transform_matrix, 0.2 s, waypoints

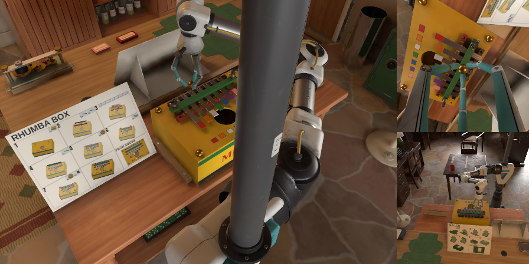R 554 -359 1027, 0 1 -100, 99 -14 0, 20, tips 0 -15 199, 13 8 199, -16 9 199. Base. Camera -106 196 1759, 49 -44 -76, -66 -75 0
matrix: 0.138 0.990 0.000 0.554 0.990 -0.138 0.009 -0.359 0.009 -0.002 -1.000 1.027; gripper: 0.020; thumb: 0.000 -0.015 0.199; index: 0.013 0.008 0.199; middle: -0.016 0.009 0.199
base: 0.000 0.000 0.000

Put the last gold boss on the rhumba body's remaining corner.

matrix: 0.139 0.990 0.001 0.565 0.990 -0.139 0.003 -0.435 0.003 0.000 -1.000 1.037; gripper: 0.005; thumb: 0.000 -0.002 0.194; index: -0.003 -0.002 0.193; middle: 0.001 -0.001 0.192
